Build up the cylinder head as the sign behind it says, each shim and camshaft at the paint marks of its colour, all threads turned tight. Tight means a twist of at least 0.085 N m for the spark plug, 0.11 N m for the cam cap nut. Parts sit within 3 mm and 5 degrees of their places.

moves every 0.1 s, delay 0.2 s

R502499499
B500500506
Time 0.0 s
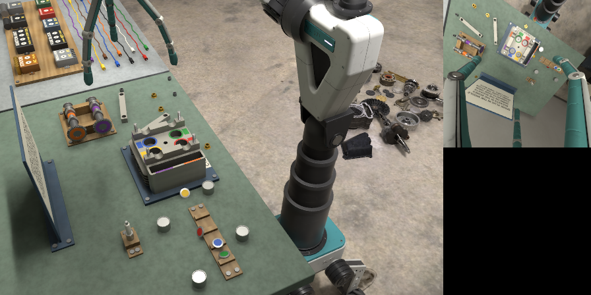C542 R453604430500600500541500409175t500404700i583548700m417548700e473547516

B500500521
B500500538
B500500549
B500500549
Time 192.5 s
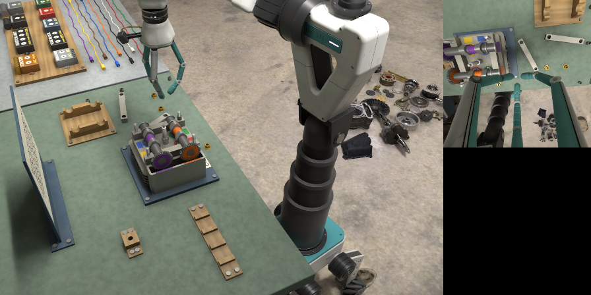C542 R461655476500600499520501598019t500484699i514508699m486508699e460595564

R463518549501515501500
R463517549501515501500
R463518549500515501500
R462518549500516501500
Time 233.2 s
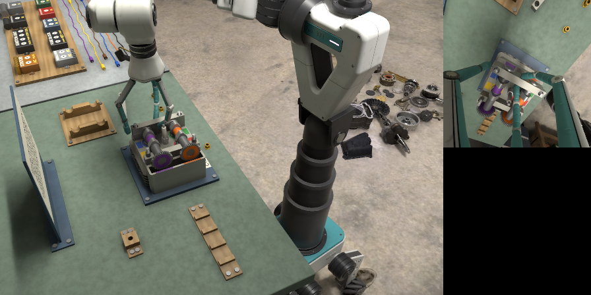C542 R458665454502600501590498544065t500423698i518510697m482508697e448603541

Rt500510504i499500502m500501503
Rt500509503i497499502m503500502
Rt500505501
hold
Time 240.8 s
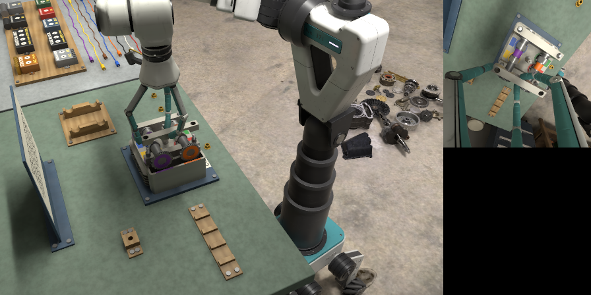C542 R469654431500600500590500543049t500435699i513507698m487506698e444593515

hold
R501502500
R501505500500500501500
R501508500
R502510500
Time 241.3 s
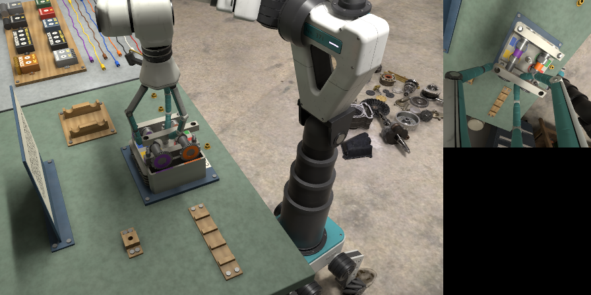C542 R469655432500600500590500543049t500435699i513507698m487506698e444594515

R502512500
R502512500
R501511499
R501509499
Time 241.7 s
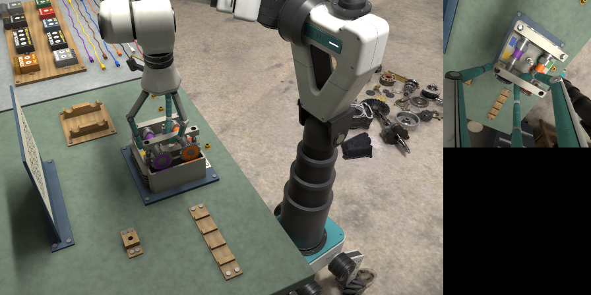C542 R469659432499600500590500543049t500435699i513507698m487506698e444595515

R502506499
R502503500
hold
hold
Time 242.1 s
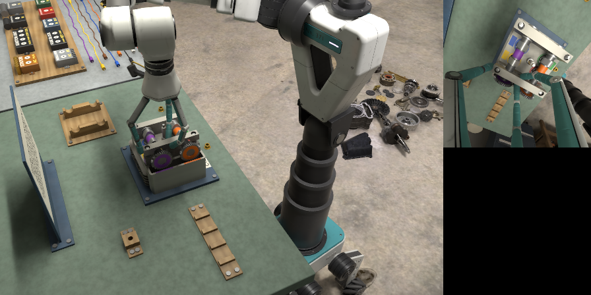C542 R469662431499600500590500543049t500435699i513507698m487506698e443597515

hold
R500499500
hold
R500500499
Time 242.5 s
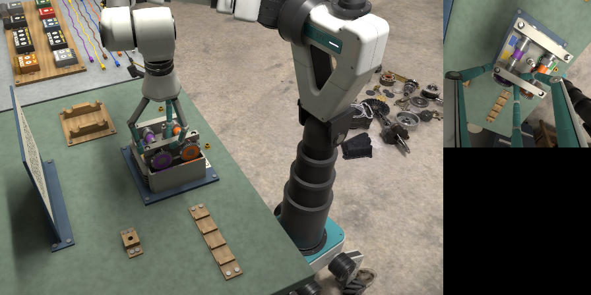C542 R469662431500600500590500543049t500435699i513506697m487506697e443597515

R502500499
R503500499
hold
R503500501
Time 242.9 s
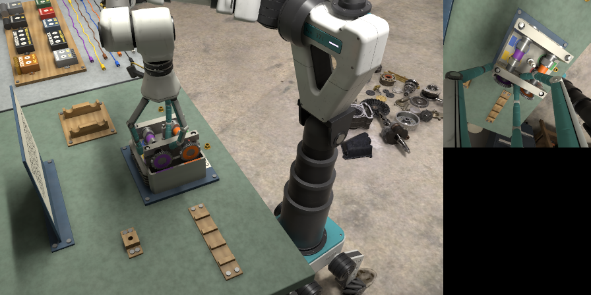C542 R468662431500600500590500543049t500435700i513506697m487506697e443597515

hold
R502499502
R501499502
R500499501
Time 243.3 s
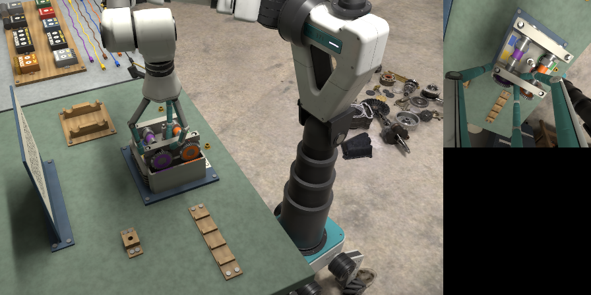C542 R469662432499600500590500543049t500435700i513506698m487506697e443598516

R500499500
hold
R501499499
R502499499
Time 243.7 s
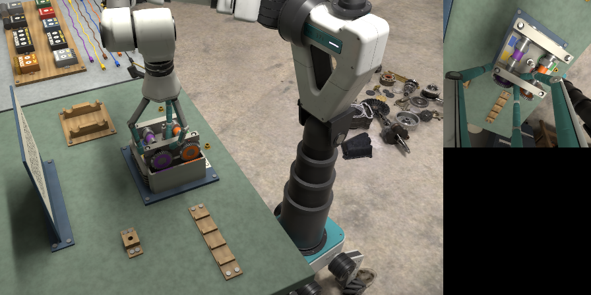C542 R468662432499600500590501543049t500435700i513507698m487506697e443598516

hold
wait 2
R502500499
R502503499
R501505500
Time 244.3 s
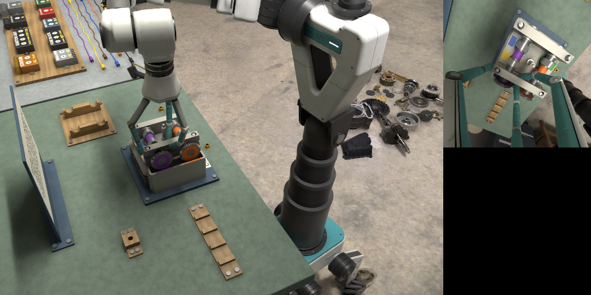C542 R469663432499600500590501543049t500435700i513507698m487506697e443598516

R501505500
hold
hold
R502500499
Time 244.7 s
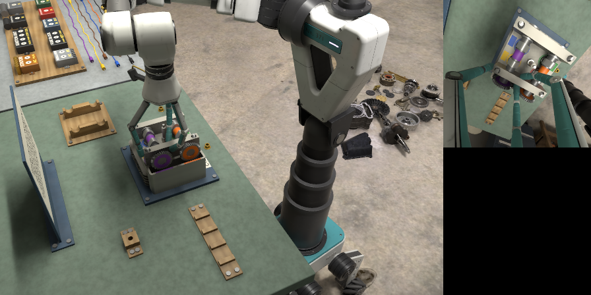C542 R468664432499600500590501543049t500436700i513507698m487506697e443599516

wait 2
Rt500486500i511506500m490506500
Rt500484499i510506499m492505498
Rt500481498m492505498
Rt500493499i506504501m492505500
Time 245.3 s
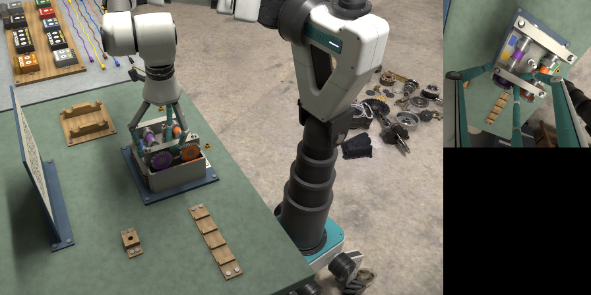C542 R469665431499600500590501543057t500430700i516508697m485507697e443599516

Rt500502501i501501502m497502503
Rt500506501i499500502m500501503
Rt500505501
Rt500503500i498499501m503500501
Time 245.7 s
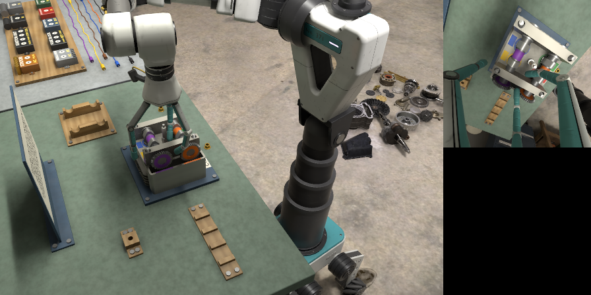C542 R469665431499600500590501543077t500420699i524513698m476513698e443599516

hold
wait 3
R503484501t500506500i496498500m503498500
R505470504500498500500t500512500
R509464510500483500500t500512500i496498500m504498500
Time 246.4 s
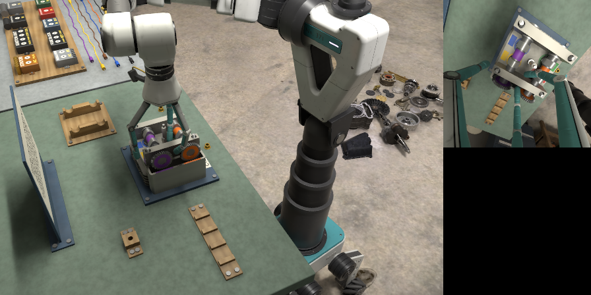C542 R469665431499600500590501543070t500424699i521512699m479512699e443599516

R514468517500467500500t500512500i497498500m503498500
R518478521500452500500t500512500i498499500e502495517
R520485524501444500500t500512500
R521493525501440500500t500512500
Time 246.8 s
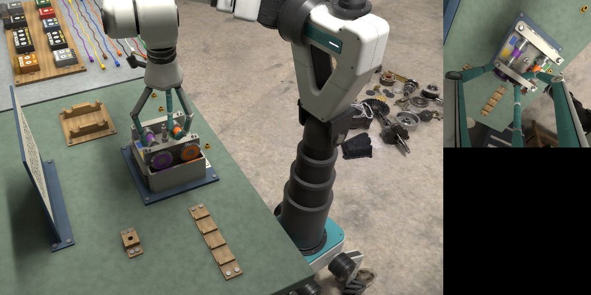C542 R471655434499600500582501557055t500438699i517510699m483510699e444595517

R521499526501439500500t500512500
R521504525501439500500t500512500
R520508525501439500500t500512500e501512521
R520512524501439500500t500512500e502512519
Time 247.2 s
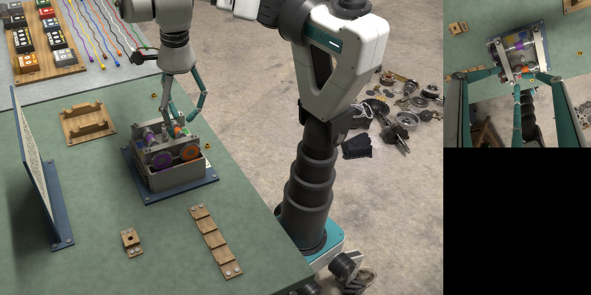C542 R477652443499600500528500596042t500454699i516509699m484509699e444596523

R519515522500439499500t500512500
R518519520500439499500t500512500
R516522519501439500500t500512500
R515524517501439500500t500503499i494497499m506497499
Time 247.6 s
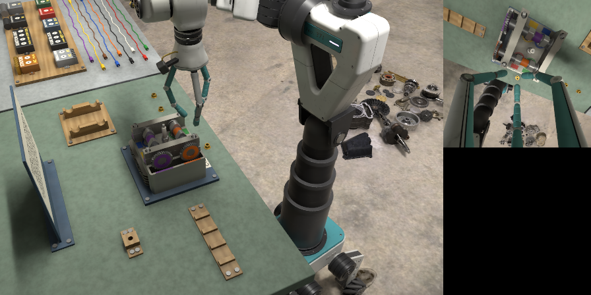C542 R483655450499600500467500594033t500468699i516509699m484509699e445600528

R514525515501439500500t500512496i482489493m519489493e502518515
R512527513500439500500t500501500i499500500m500499500e503517518
R510528511500439500500t500512497i491495496m509495496e503518517
R507530508500439500500t500497503i510507504m490507504e504519513
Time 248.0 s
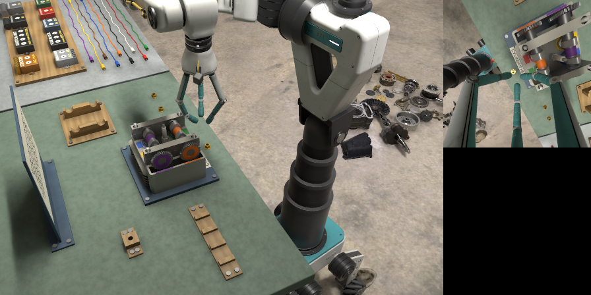C542 R488664457500600500409500541014t500480698i509505698m491506697e445606532

R506531506500442500500t500498502e504519513
R505533504500455500500e504518512
R504533503500472500500
R503524501500487500500i501500500m499500500
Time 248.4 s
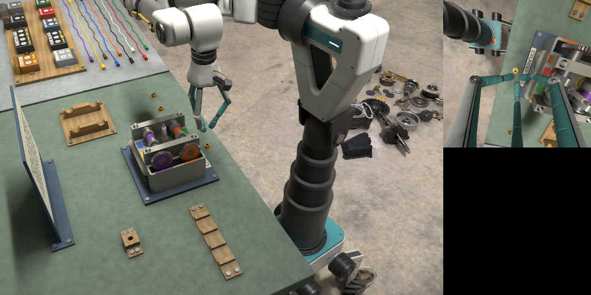C542 R491674460500600500404500472017t500484699i512507699m488507699e446612535

hold
hold
hold
hold
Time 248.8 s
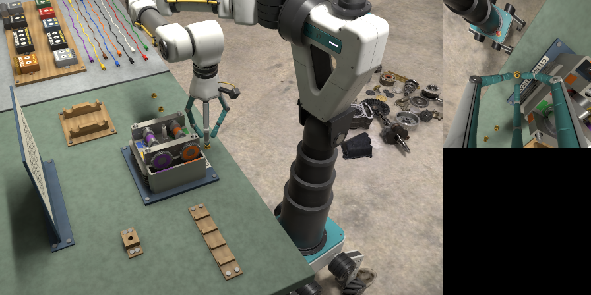C542 R491683461500600500414500450022t500483700i515509700m485509700e446617536

R501501500500502500500
R501504500500504500500
R501509500
R502512499
R502514499500501500500
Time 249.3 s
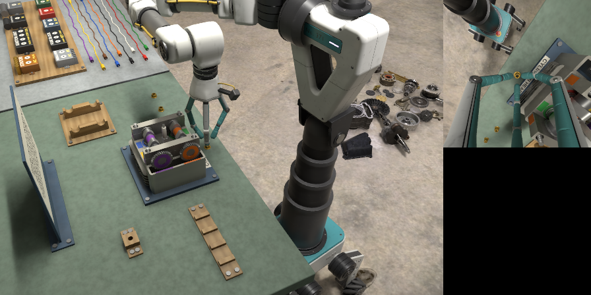C542 R491684461500600500413500451022t500483700i516509700m485509700e447617537

R502513500
R501509500
hold
hold
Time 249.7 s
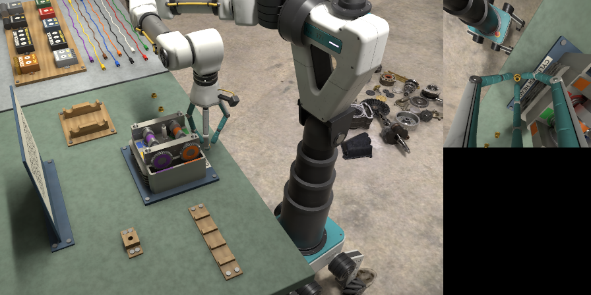C542 R492689461500600500412500452022t500483700i516509700m485509700e447620537

hold
hold
Rt500506500i495497500m504497500
hold
Rt500506500i495497500m504498500
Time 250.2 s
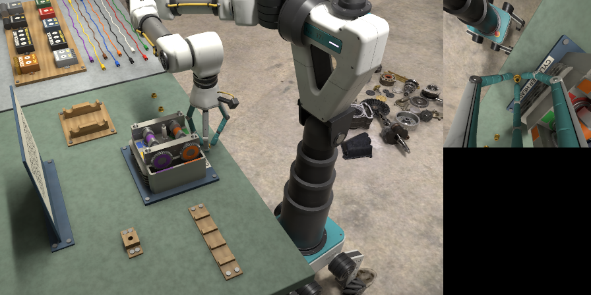C542 R491690461500600500412500453022t500483700i516509700m485509700e447620537

Rt500506500i495497500m505498500
Rt500501500i499500500m505498500
Rt500503499i496498499m503498499
Rt500507497i490494496m508495496
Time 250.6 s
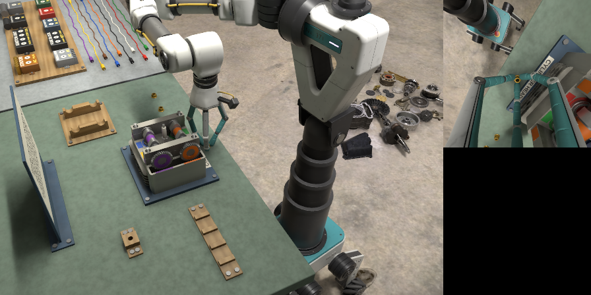C542 R491690461500600500412500453011t500489700i511506700m489507700e447620537

Rt500509496i488493494m509494495
R502492500i489493495m510494496
R502479499
R501463499500496500500i490494496
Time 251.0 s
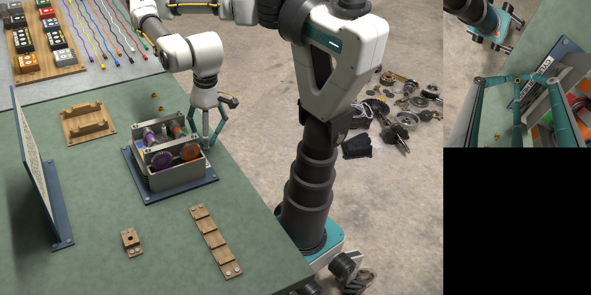C542 R491690461500600500412500453009t500490699i510506700m489506699e447620537

R501449498500488500500t500507498
R500439497500479500500e498472498
R500435496500471500500e499467494
R499433493501465501500e497468489
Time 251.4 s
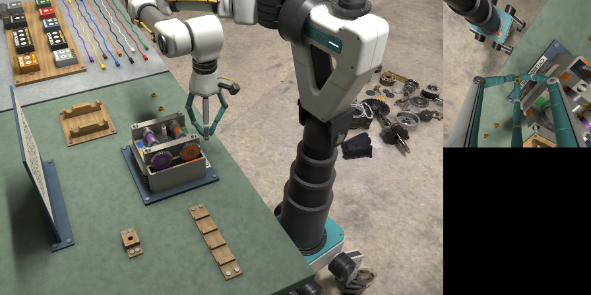C542 R491677461500600499416500446009t500490699i510506699m489506699e446616536

R499434489501462501500t500509497i488492495m512494495e497469485
R496439481501462500500t500510497m513493495e498466481
R492449470500462500500t500511496i486491494m514492494e498471474
R489469459500462500500e497482466
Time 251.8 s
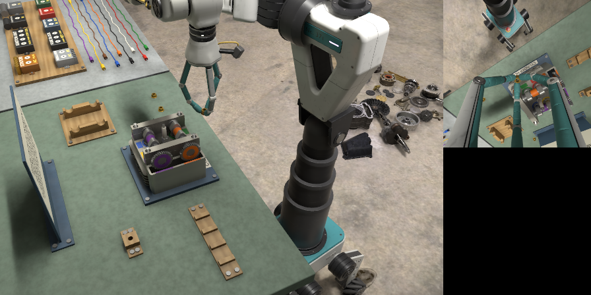C542 R490655458500600500444500417009t500490699i510506699m490506699e445605532

R486493451500462500500
R487515456500468500500
R491528469500479501500
R496527483500489501500
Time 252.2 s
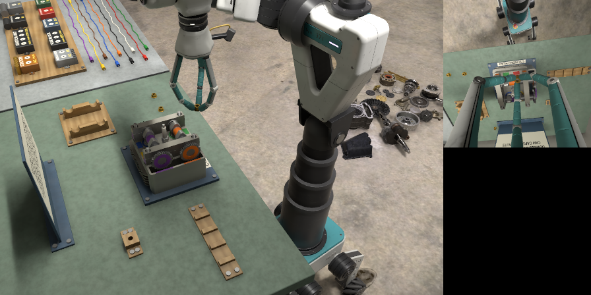C542 R486646445501600500485500401009t500490699i510506699m490506699e444597520

R500517493
hold
hold
R502500500499500500500
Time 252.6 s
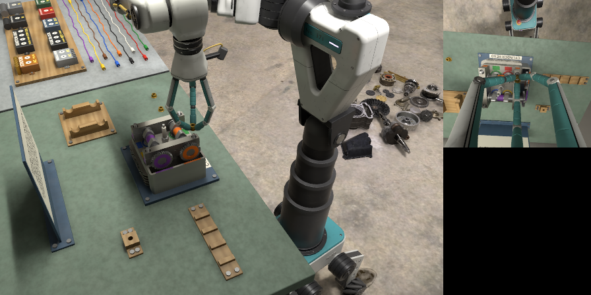C542 R484654439500600501499501400009t500490699i510506699m490506699e443602513

hold
R501499500
hold
R502501500
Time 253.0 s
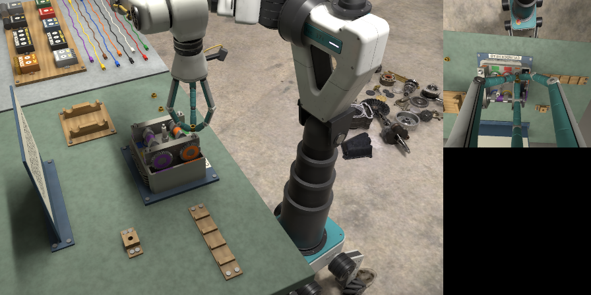C542 R484655439500600500499500400009t500490699i510506699m490506699e443603514

R503504501
R503507501
R502509501
R501510500
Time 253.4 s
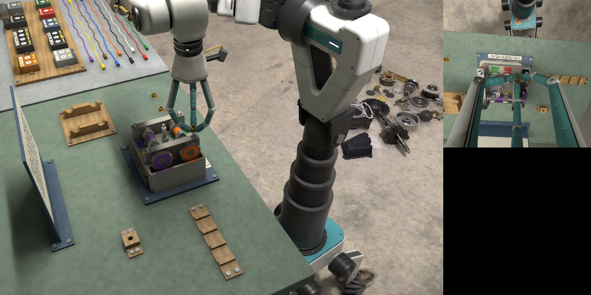C542 R484656439500600500499500400009t500490699i510506699m490506699e443603514

R501509500
R502506499
hold
hold
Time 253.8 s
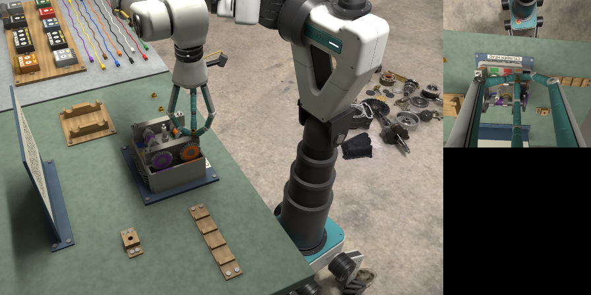C542 R484659439500600500499500400009t500490699i510506699m490506699e443605515

hold
R501499499500524500500t500516494i479488490m521488490
R501499499500549500500t500519493i474486488m525486488e501494505
R501499499500567500500i474486487
R501499499500573500500t500520492m525485488
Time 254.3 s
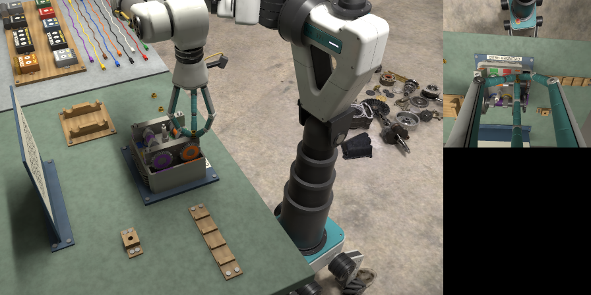C542 R484660439500600500493500400009t500490699i510505699m490506699e443605515

R501499499500575500500i473486487
R501499499500576500500e501491506
R501499500500576500500
R501499500500576500500
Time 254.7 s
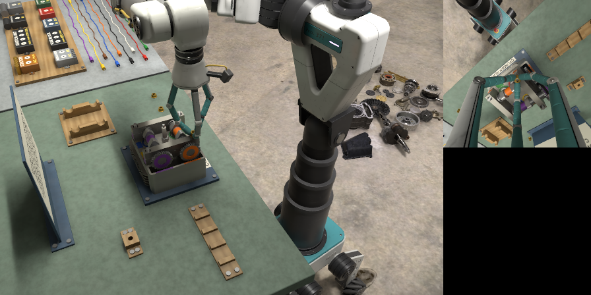C542 R484660439500600500423500436008t500490699i510505699m491506699e443603515

R501499500500575500500
R501499500500575500500e501493507
R501499500500575500500
R501499500500576500500
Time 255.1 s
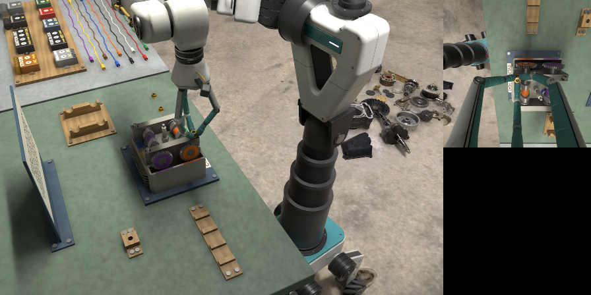C542 R484660439500600500402500519008t500490699i510505699m491506699e443600516

R501499500501576500500e501492505
R501499501501576500500i473487487m524484488
R501499501500576500500
R501499501500575500500e501490506
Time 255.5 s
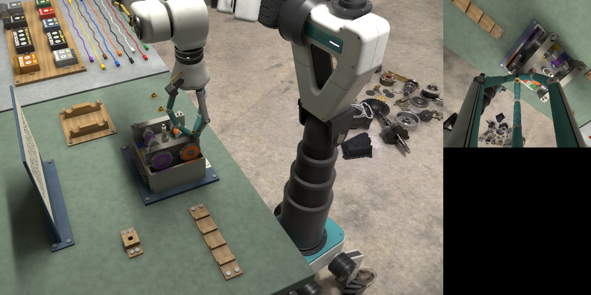C542 R484660439500600500443500582008t500490699i510505699m491506699e444597516

R502499501500575500500
R502499500500575500500
R502499500500576500500
R502499500500576500500e502490505
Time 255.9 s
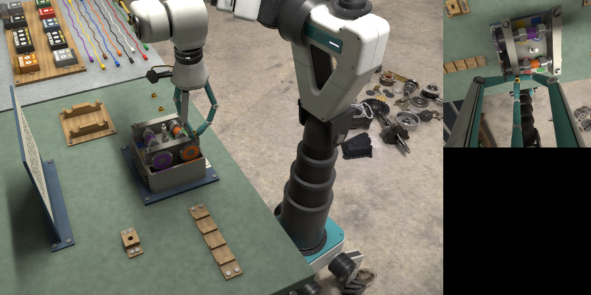C542 R484660439500600500538500592008t500490699i509505699m490505699e444594517

R502499500501576500500
R502499500501575500500
R502499500500575500500
R502499500500575500500e503489505
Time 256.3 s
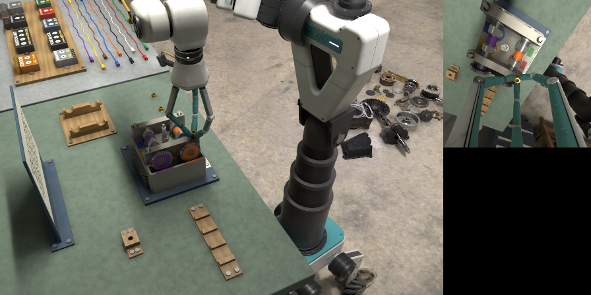C542 R484660439500600500596500529008t500490699i509505699m490505699e445591518

R502499500500576500500
R502499500500572500500
R502499499500551500500
R502499499500528500500t500516494i478488490m522488490
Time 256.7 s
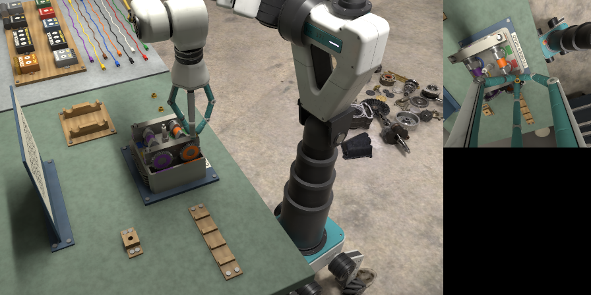C542 R484660439500600500583500445008t500491699i509505699m490505699e446587518

Rt500513495i482490492m518490492
hold
Rt500514495
hold
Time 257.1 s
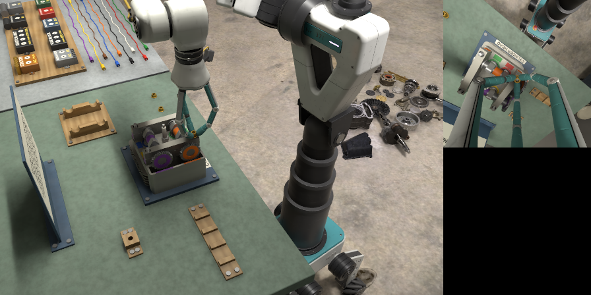C542 R484660439500600500551500414008t500490699i509505699m490505699e446585518

R501499500500498500500t500507498i491495497m509495497
R501498500500495500500t500500499i499500500m500500501
R501498500500481500500t500499500i501500500m499500500
R502499500500459500500t500498500i501501500m499501500
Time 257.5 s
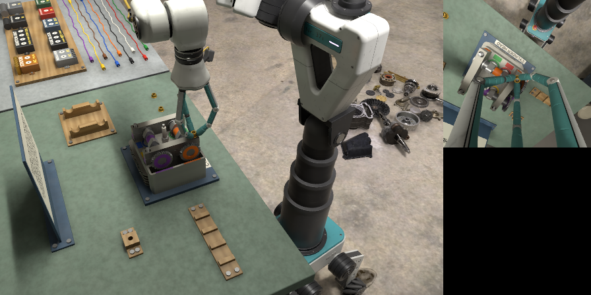C542 R484660439500600500551500414009t500490699i510505699m490505699e446585518

R502499499500440500500t500498500i501501499m499501499e498509502
R502499499500430500500t500497500i502501499m498502499
R502499499500426500500t500497499i503501499m497502499
R501499500500425500500t500498500
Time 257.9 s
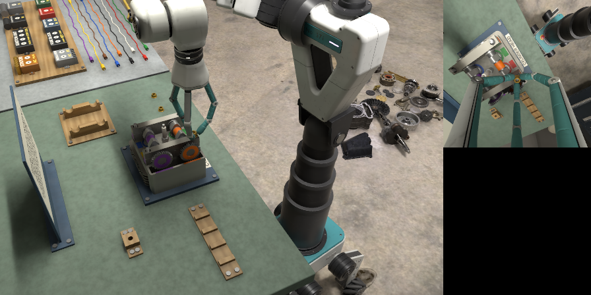C542 R484660439500600500580500439014t500487699i512507699m487506699e446587518

R501499500500424500500t500498500i502501500m499501500e498511502
R501499500499424500500i501501501m500500501
R502499500499424501500
R502499500500424501500m500500501e497509502
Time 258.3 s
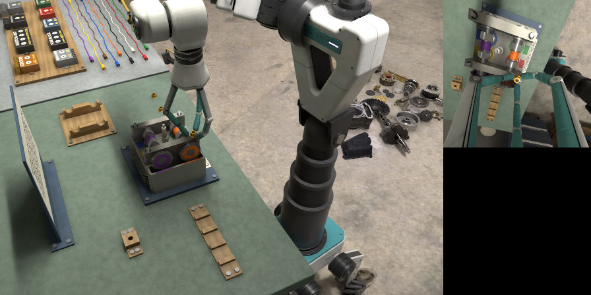C542 R484660439501600500595499532021t500484699i515508699m485508699e445591517

R502499500500424501500
R502499500500424500500
R501499499500425500500
R501499500500425500500t500499501e499511501
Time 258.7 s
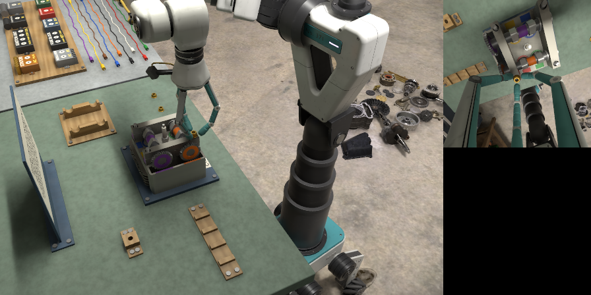C542 R484660439500600500534500594021t500483699i515509699m485508700e444594517

R501499499500424500500
R502499500500424500500e499509503
R502499500500424500500
R501499500500424500500
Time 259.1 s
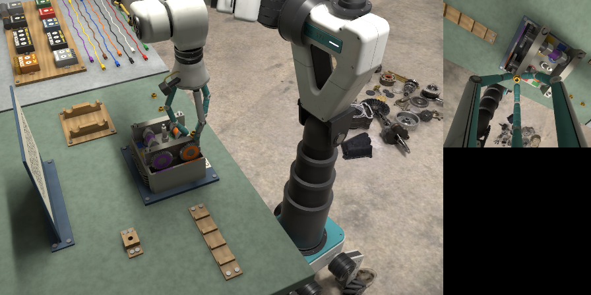C542 R484660439500600500449500586022t500482700i515509699m485508700e444597516

R502499500500424500500e499509502
R501499499500424500500
R502499499500425500500
R501499500500425500500e500507501
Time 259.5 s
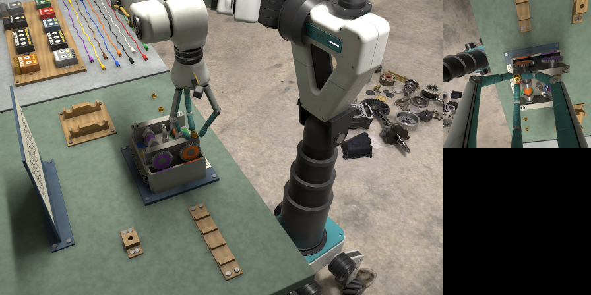C542 R484660439500600500401500515022t500482700i515509699m485508700e443600516

R502499500500424500500
R502499500500424500500
R502499500500437500500
R501499500500461500500
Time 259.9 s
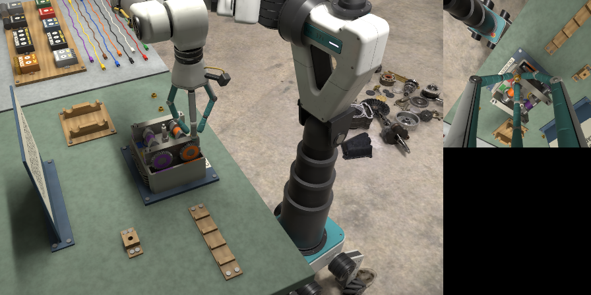C542 R484660439500600500426500433022t500482700i515509699m485508700e443603515

R501499499
hold
hold
hold
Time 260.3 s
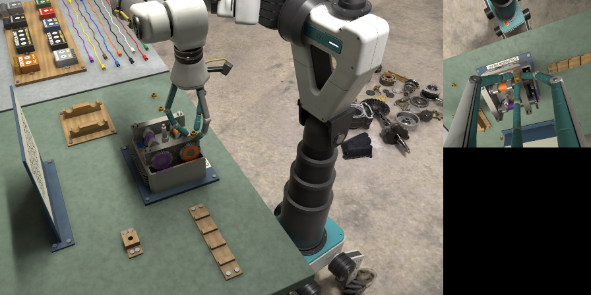C542 R484660439500600500463500407022t500482700i515509699m485508700e443605515

R502499500t500504500i498499500m503499500
R502499500500502500500t500506500i496498500m505498500
R502499500500504500500t500506500i496498500m505497500
R502499500500510500500t500506500i496498500m505497500
R502499500500530501500t500506500i496497500m505497500e500495506
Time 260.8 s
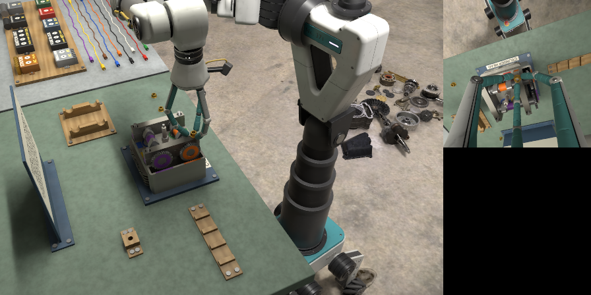C542 R484660439500600500462500407017t500486700i513508699m487508700e443605515

R502499499500551501500t500502499i499499500m502499499
R501499499500566500500t500509496i490494496m511493495
R501499499500573500500t500516493i479490491m519487490e501492506
R501499499500575500500t500522491i473487487m526483487
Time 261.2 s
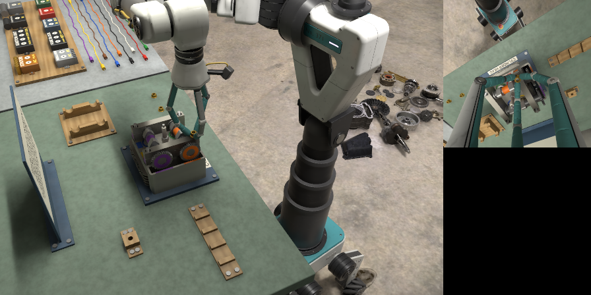C542 R484660439500600500437500422011t500489701i512506700m490507701e443603515

R501499499500576500500
R501499500500576500500m524483487
R501498500500576500500i474488488e501493507
R501498500500575501500
